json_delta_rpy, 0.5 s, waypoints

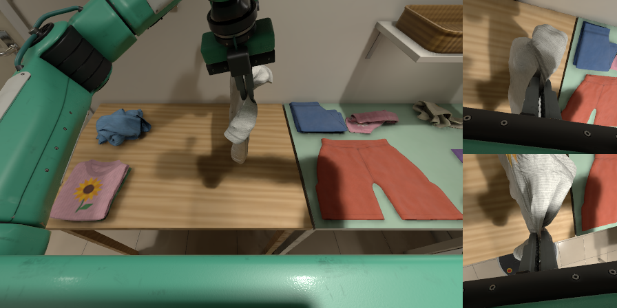R 465 -33 364, 15 -22 -97, -2 -98 22, 4. L 711 -29 364, 16 -21 -96, -1 -98 21, 4. Base. Head 0 53. Camera 130 0 597, 60 0 -80, 0 -100 0

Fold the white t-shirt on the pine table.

{"right": {"position": {"x": -10.5, "y": -79.7, "z": 28.3}, "rotation": {"roll": -5.2, "pitch": -2.2, "yaw": -0.5}, "grip": 0.00}, "left": {"position": {"x": -4.1, "y": -80.8, "z": 28.6}, "rotation": {"roll": -5.2, "pitch": -2.8, "yaw": 0.1}, "grip": 0.05}, "base": {"forward": -0.1, "left": 0.1, "turn_left": 0.0}, "head": {"pan": -0.1, "tilt": 0.0}}
